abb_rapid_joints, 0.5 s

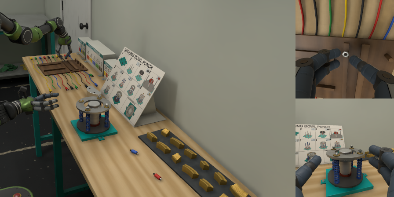R joints -63 -53 126 -116 -44 -160, 331 -175 159, 95 -26 17, -28 -96 9, 86, tips 0 -52 146, 12 51 146, -12 51 147. L joints 43 45 51 24 -72 134, 595 652 51, -11 0 -99, 99 -1 -11, 16, tips 0 17 146, 12 -16 146, -12 -16 147. Torso joints 638. Base. Camera 54 -1386 783, 47 76 -44, 87 -49 9
T_ROB_R: MoveAbsJ [-63.2,-52.9,125.7,-115.8,-43.5,-160.2], vmax, fine, tool0;
T_ROB_R: g_MoveTo 85.6;
T_ROB_R: Set_thumb [0.0,-51.8,145.5];
T_ROB_R: Set_index [11.5,50.6,146.4];
T_ROB_R: Set_middle [-11.5,51.1,146.7];
T_ROB_L: MoveAbsJ [42.7,45.4,50.6,23.6,-72.0,134.2], vmax, fine, tool0;
T_ROB_L: g_MoveTo 15.5;
T_ROB_L: Set_thumb [0.0,17.0,145.7];
T_ROB_L: Set_index [11.5,-15.6,146.2];
T_ROB_L: Set_middle [-11.5,-15.7,147.0];
Set_torso [638.2];
Set_base [0.0,0.0,0.0];

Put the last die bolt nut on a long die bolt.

T_ROB_R: g_MoveTo 85.9;
T_ROB_R: Set_thumb [0.0,-52.0,145.5];
T_ROB_R: Set_index [11.5,51.0,146.4];
T_ROB_R: Set_middle [-11.5,51.1,146.1];
T_ROB_L: MoveAbsJ [42.4,44.9,48.0,23.4,-68.6,133.0], vmax, fine, tool0;
T_ROB_L: Set_thumb [0.0,16.7,145.2];
T_ROB_L: Set_index [11.5,-15.3,146.1];
T_ROB_L: Set_middle [-11.5,-15.6,147.0];
Set_base [0.0,0.1,0.0];
